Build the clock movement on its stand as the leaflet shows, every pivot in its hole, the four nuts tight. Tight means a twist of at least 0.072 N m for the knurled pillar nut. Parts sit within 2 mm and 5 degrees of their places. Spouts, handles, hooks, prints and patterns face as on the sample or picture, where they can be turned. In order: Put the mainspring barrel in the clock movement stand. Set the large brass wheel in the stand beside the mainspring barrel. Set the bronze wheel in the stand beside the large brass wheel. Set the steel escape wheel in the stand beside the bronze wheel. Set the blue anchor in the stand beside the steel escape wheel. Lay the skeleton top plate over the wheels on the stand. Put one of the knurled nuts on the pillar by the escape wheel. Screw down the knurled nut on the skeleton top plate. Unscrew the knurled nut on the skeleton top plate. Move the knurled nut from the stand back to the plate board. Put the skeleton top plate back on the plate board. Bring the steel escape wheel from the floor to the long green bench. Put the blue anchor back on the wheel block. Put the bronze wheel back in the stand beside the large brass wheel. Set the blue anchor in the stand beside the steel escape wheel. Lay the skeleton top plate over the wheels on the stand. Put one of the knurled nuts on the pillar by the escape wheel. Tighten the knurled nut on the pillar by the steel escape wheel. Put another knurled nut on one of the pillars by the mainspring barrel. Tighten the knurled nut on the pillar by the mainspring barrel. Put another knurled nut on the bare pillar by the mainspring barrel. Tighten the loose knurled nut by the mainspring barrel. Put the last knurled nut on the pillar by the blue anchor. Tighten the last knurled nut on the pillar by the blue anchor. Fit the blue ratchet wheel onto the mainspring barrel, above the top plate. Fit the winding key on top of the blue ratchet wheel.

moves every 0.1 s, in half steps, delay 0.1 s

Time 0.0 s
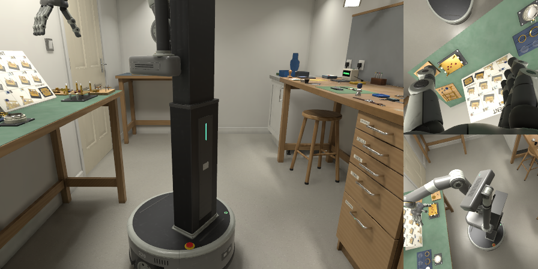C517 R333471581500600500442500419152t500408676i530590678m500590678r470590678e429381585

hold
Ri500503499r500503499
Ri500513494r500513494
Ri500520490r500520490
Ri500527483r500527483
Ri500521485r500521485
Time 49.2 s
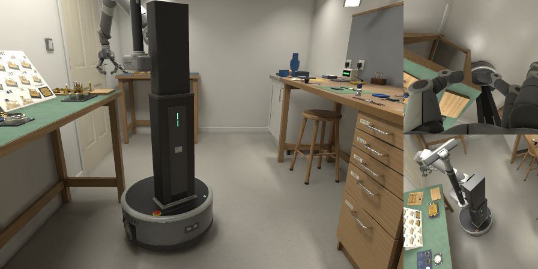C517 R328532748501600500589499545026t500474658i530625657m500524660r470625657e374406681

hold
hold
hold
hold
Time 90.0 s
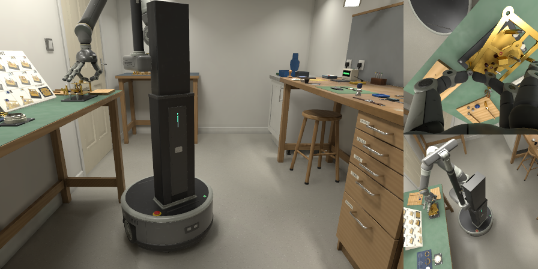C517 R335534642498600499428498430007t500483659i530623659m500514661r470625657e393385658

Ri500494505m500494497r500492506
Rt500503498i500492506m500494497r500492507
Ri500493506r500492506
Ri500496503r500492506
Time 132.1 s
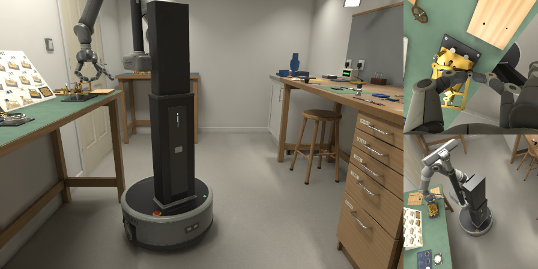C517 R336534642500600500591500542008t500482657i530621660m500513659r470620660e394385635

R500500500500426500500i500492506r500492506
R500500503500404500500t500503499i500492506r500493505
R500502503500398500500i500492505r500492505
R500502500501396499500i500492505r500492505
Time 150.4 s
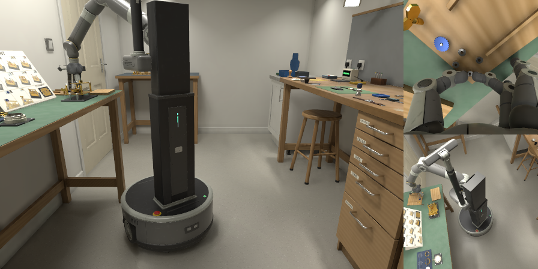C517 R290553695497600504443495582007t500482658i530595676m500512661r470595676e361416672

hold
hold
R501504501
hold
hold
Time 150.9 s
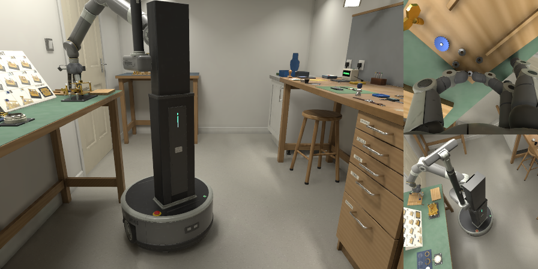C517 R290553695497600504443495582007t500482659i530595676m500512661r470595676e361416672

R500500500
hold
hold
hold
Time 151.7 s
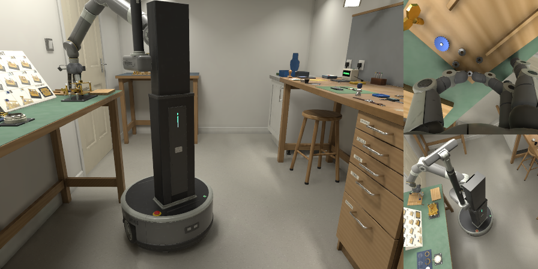C517 R290553695497600504443495582007t500482659i530595676m500512661r470595676e361416672

Rt500496500m500504500
Rt500494500i500511494m500508500r500511494
Rt500497500i500517491r500517491
Rt500499499i500519488r500520488
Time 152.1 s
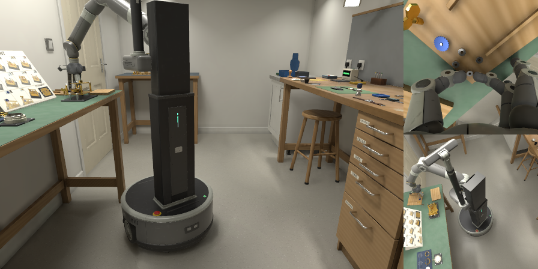C517 R290554695497600504443495582017t500477659i530600674m500518661r470600674e361416672

Ri500516489r500516489
Ri500513490r500513490
Ri500509493r500509493
Ri500505496
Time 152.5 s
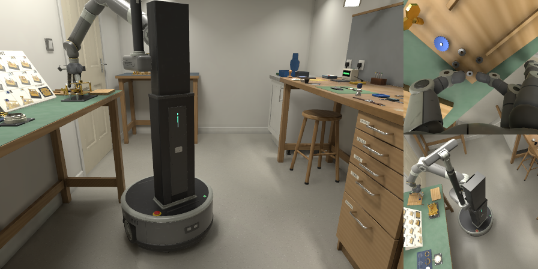C517 R290554695497600504443495582020t500477658i530621660m500521661r470621660e361416672

Ri500503498r500502498
hold
Rr500501499
R500496500t500495500m500505499r500503497
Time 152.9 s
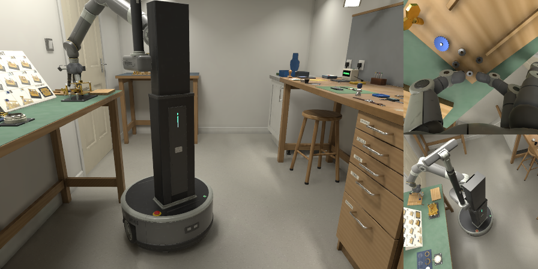C517 R290553695497600504443495582020t500477658i530624657m500521661r470622659e361416672

R501484501i500501499
R503474497m500504500
R509468486
R515468475500486500500
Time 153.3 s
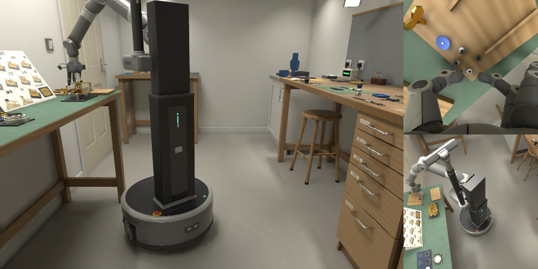C517 R291550695497600504443495582029t500473658i530623658m500525660r470622659e364413671

R517472469501456499500
R520474466503432500500
R523474461501422501500
R528474454501420501500
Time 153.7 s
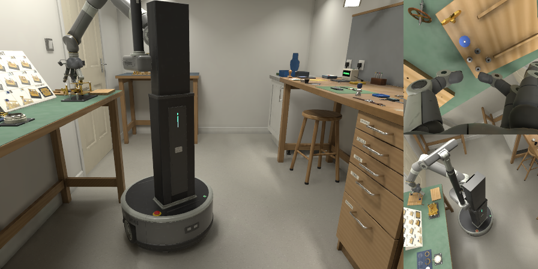C517 R295543688495600504417494555030t500472657i530623658m500525660r470622659e370406671

R531472451503422500500
R532472447503422500500
R532470444500422500500
R535470441499422501500
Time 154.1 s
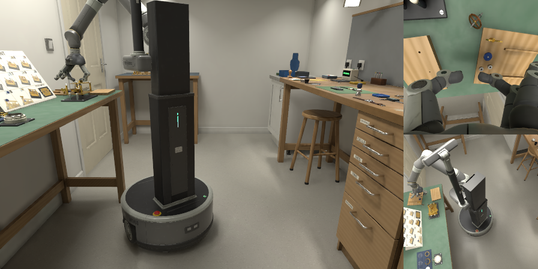C517 R301537676492600502400492496030t500472658i530623658m500525660r470622659e379398672

R536472440499422501500
R538472438500422500500
R536472437500422500500
R536472437499422501500
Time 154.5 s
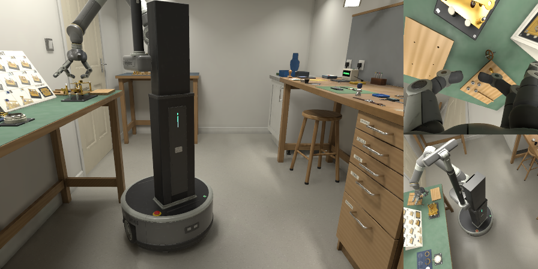C517 R309531662491600497421491440030t500472658i530623658m500525660r470622659e387393673

R536474437497422500500
R536476437497422500500
R534478440497422500500
R532480441497422500500
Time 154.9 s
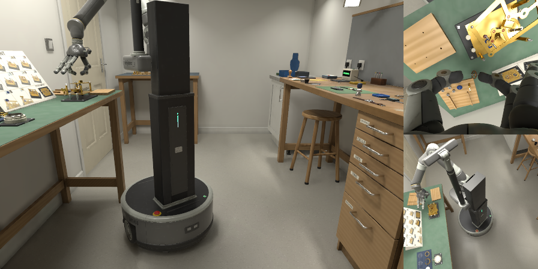C517 R318525648494599491470490405030t500472658i530623658m500525660r470622659e393390675

R532482444497422500500
R528484448497422500500
R525486451497422500500
R522490457496422499500
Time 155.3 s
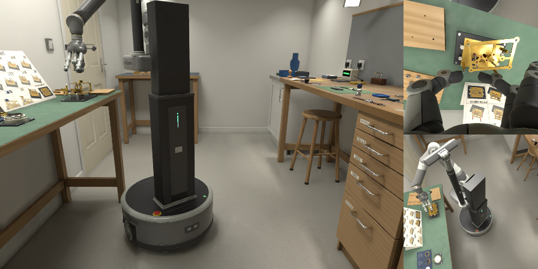C517 R324521636500599488530488405030t500472658i530623658m500525660r470622659e394390677

R522494462497424497500
R516496468499430499500
R513500471499442499500
R512508478499458499500
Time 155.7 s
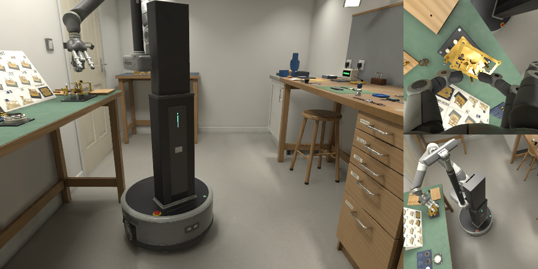C517 R329519628508599488576487436030t500472658i530623658m500525660r470622659e390394680

R507516490499480499500
R503518497
hold
hold
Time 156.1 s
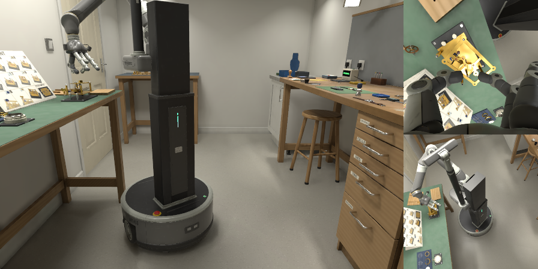C517 R330523626510599489584485447030t500472658i530623658m500525660r470622659e387396681

hold
hold
hold
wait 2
R499516499499500501500
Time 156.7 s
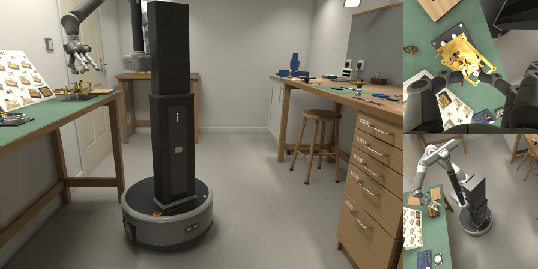C517 R330523626510599489583486447030t500472658i530623658m500525660r470622659e387396681

R499534496497500500500
R500544494497500500500
R501544496
R504534496
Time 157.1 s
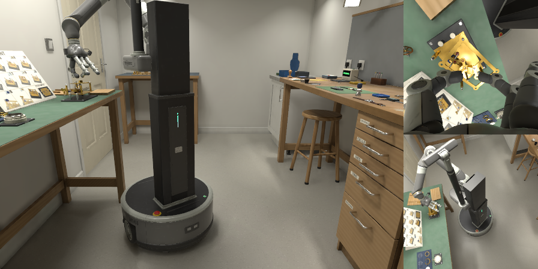C517 R330530625510599487583485447030t500472658i530623658m500525660r470622659e382400682

R503524497
R501512499
hold
hold
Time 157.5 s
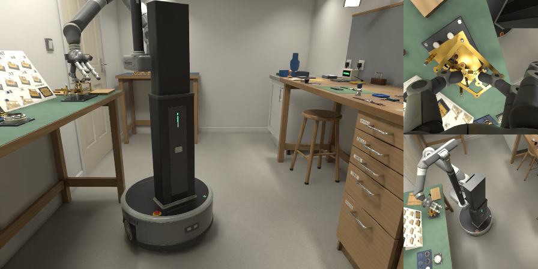C517 R330534624510599487584485447029t500472657i530623658m500525660r470622659e380402682

Rt500505501m500495500r500503497
hold
Rt500505501m500495500
Rt500503500m500495500r500503497
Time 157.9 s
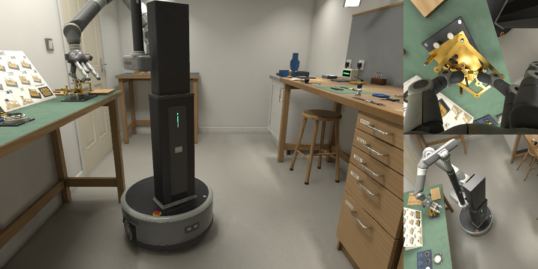C517 R330534624510599487584485447022t500476658i530623658m500521660r470622660e380402682

Rt500503500m500495500
Rt500503500m500495500
Rt500503500m500495500
Rt500504500m500495500
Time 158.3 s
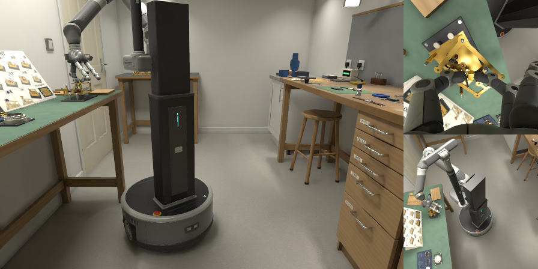C517 R330534625510599487584485447014t500479658i530623658m500516660r470621660e380401682

Rt500504500m500500499
Rt500504500
Rt500499500m500498499
Rt500503498i500499500m500490496r500502498
